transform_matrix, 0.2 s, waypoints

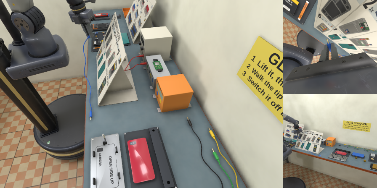R 308 -148 197, 14 -4 -99, 64 -76 12, 10. Base. Camera 192 -966 602, 30 60 -74, 89 -45 0
matrix: 0.759 0.636 0.138 0.308 0.646 -0.762 -0.042 -0.148 0.078 0.121 -0.990 0.197; gripper: 0.010
base: 0.000 0.000 0.000

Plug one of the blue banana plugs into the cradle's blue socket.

matrix: 0.760 0.635 0.138 0.308 0.645 -0.763 -0.040 -0.149 0.080 0.120 -0.990 0.197; gripper: 0.000
base: -0.006 -0.033 0.000
